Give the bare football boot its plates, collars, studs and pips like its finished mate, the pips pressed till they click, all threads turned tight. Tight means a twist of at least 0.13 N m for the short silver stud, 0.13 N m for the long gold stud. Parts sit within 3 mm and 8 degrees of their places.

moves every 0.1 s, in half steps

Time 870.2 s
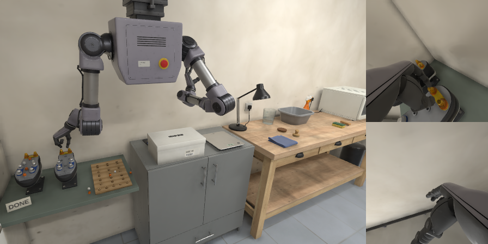C520 R529537601565432534428459555096t515488623i526605624m505606625r484606622l460602603e553566498 L325649537500600501596500529011t515472625i522435625m505457573r489460565l473462559e398590477

L479498490499396501500m500500501l500500501
L485500493499394499500
L490504496499398499500
L496516499499396499500
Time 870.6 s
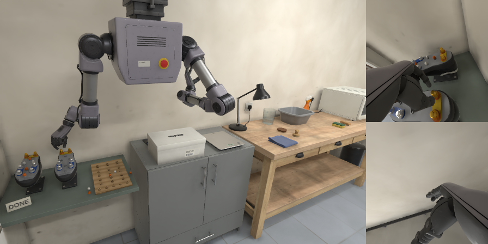C520 R529537601565432534427459555096t515488623i526605624m505606625r484606622l460602603e553566498 L322650536500600501550499587011t515472625i522435625m505457574r489460566l473462559e389588494

L499528501499396499500
L501528501497394497500
L501520501497402497500
L501510501499436499500
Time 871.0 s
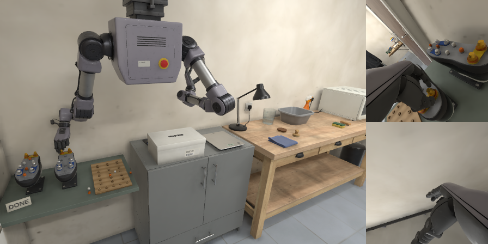C520 R529537601565432534427459555096t515488623i526605624m505606625r484606622l460602603e553566498 L323656536500600500480500598011t515472625i522435625m505457574r489460566l473462559e376582510

hold
L503500500499496499500
hold
L499500501
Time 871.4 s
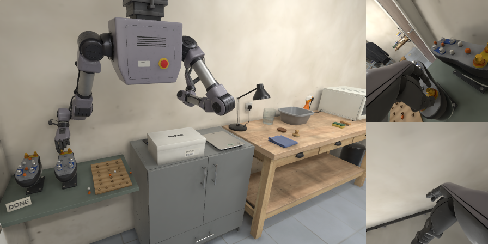C520 R529537601565432534427459555096t515488623i526605624m505606625r484606622l460602603e553566498 L323655537500600500475500597011t515472625i522435625m505457574r489460566l473462559e374580512

hold
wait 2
Lt500496500i500501501
Lt500494500i500503501
L499500499i500504500
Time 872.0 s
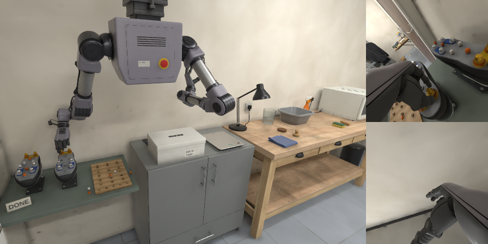C520 R529537601565432534428459555096t515488623i526605624m505606625r484606622l460602603e553566498 L323656536500600500475500597008t515469625i522436626m505457574r489460566l473462559e374580512

L499500499501502501500t500495500i499507500
Lt500500499i499506500
L501500499500506500500t501498499i500502499
L500500500500528500500t501492498i499505498
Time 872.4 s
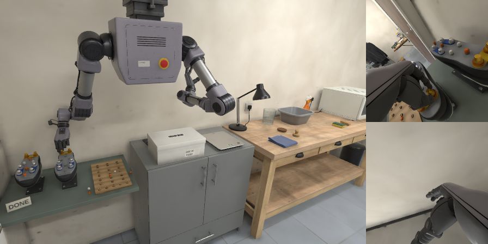C520 R529537601565432534428459555096t515488623i526605624m505606625r484606622l460602603e553566498 L323656536500600500477500597005t514469625i521441626m505457574r489460566l473462559e374580511

L500500500500556500500t501486496i499509496m500500497r500500497l500500497
L500502497500582500500t501492498i500506498
L499502496500602500500t501491498i499508497m500500497r500500497
L499500496500608500500t501490498i499509497m500500497r500500497l500500498
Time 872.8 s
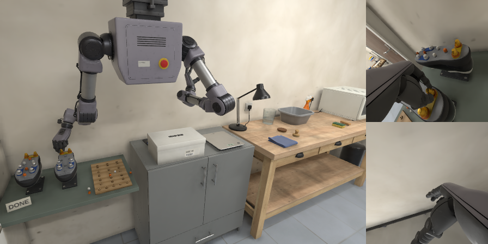C520 R529537601565432534428459555096t515488623i526605624m505606625r484606622l460602603e553566498 L322656536501600501532499595003t514466624i522441626m505456571r489460563l473462557e384586503

L499500496500612500500t502488497i499510496m500500497l500500498
L497500497500610503500t502487496i499511496m500500497r500500497l500500498
L497500497500612503500t502485495i499513495m500500497r500499497l500499498
L496500499501612501500m500500497l500499498
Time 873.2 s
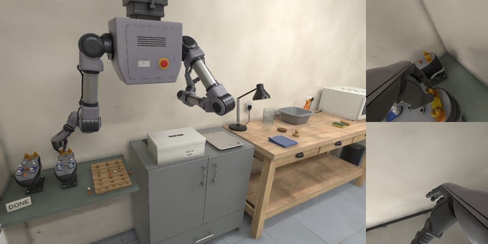C520 R529537601565432534428459555096t515488623i526605624m505606625r484606622l460602603e553566498 L322656536501600499591500542002t514466625i521441625m505456567r489460559l473462554e394590483

L496500499501612501500m500500497r500499498l500499498
L496500499501612501500i499513495m500500497r500499498l500499498
L496500501501612499500m500499498
L496500501501608499500
